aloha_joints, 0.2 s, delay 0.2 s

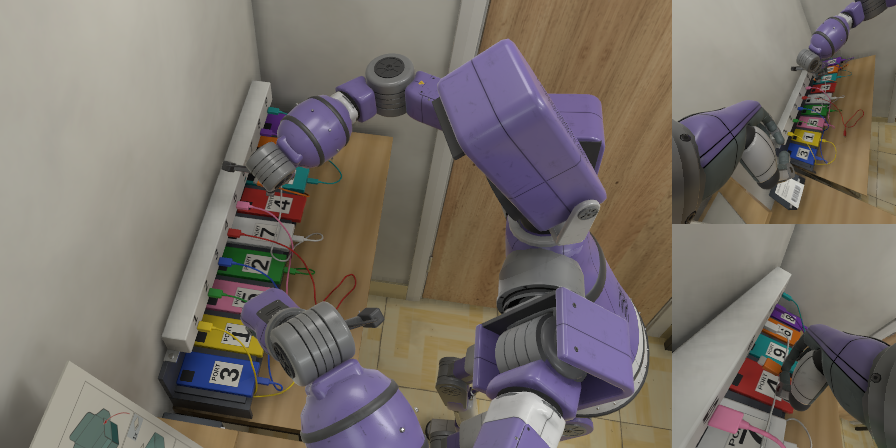R joints 100 34 -91 88 58 -111 148, 536 -232 996, 13 1 -99, -7 -100 -2, 0, tips 17 38 107, 19 52 108, 6 45 63, -10 42 56. L joints 139 74 -85 115 113 -80 2, 392 234 1264, 0 0 -100, -71 70 0, 5, tips 17 -32 106, 18 -62 108, 6 -43 74, -10 -41 66. Torso joints 490. Base. Camera 256 595 2078, 10 -57 -82, -98 -17 0
[2.420, 1.295, -1.492, 2.014, 1.965, -1.389, 0.042, 0.05, 0.017, -0.032, 0.106, 0.018, -0.062, 0.108, 0.006, -0.043, 0.074, -0.010, -0.041, 0.066, 1.738, 0.602, -1.583, 1.544, 1.015, -1.942, 2.576, 0.00, 0.017, 0.038, 0.107, 0.019, 0.052, 0.108, 0.006, 0.045, 0.063, -0.010, 0.042, 0.056, 0.490, 0.000, 0.000, 0.000]

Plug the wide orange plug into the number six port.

[2.421, 1.296, -1.491, 2.013, 1.966, -1.388, 0.041, 0.05, 0.018, -0.032, 0.107, 0.017, -0.061, 0.107, 0.006, -0.043, 0.074, -0.010, -0.041, 0.066, 1.734, 0.592, -1.579, 1.523, 1.011, -1.940, 2.585, 0.00, 0.018, 0.045, 0.103, 0.021, 0.045, 0.104, 0.006, 0.045, 0.062, -0.010, 0.043, 0.055, 0.490, 0.000, 0.000, 0.000]
